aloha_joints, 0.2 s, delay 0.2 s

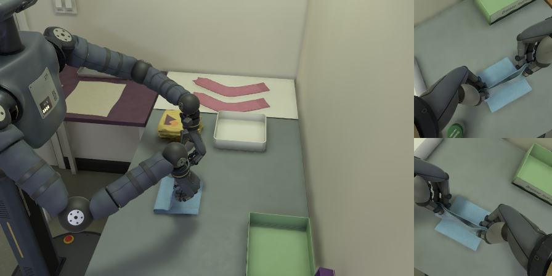R joints 42 15 -42 85 46 -93 47, 523 -34 102, -51 28 -81, 85 8 -51, 0, tips 16 38 125, 21 51 126, 3 48 125, -13 47 122, -28 49 109. L joints 54 31 -64 88 66 -78 53, 522 86 101, -51 -28 -81, -86 8 51, 0, tips 16 -39 125, 22 -53 126, 4 -50 127, -12 -47 121, -28 -49 109. Torso joints 762. Base. Camera 718 -981 1042, -9 79 -60, 99 12 1
[0.947, 0.550, -1.115, 1.531, 1.146, -1.360, 0.929, 0.00, 0.016, -0.039, 0.125, 0.022, -0.053, 0.126, 0.004, -0.050, 0.127, -0.012, -0.047, 0.121, -0.028, -0.049, 0.109, 0.726, 0.256, -0.729, 1.480, 0.795, -1.618, 0.824, 0.00, 0.016, 0.038, 0.125, 0.021, 0.051, 0.126, 0.003, 0.048, 0.125, -0.013, 0.047, 0.122, -0.028, 0.049, 0.109, 0.762, 0.000, 0.000, 0.000]

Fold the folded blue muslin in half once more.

[0.898, 0.664, -1.105, 1.820, 1.025, -1.333, 1.073, 0.00, 0.017, -0.057, 0.118, 0.021, -0.041, 0.122, 0.005, -0.042, 0.122, -0.012, -0.047, 0.122, -0.028, -0.050, 0.109, 0.639, 0.332, -0.734, 1.771, 0.716, -1.631, 0.923, 0.00, 0.017, 0.058, 0.118, 0.020, 0.039, 0.121, 0.005, 0.044, 0.123, -0.013, 0.047, 0.122, -0.028, 0.049, 0.109, 0.762, 0.000, 0.000, 0.000]
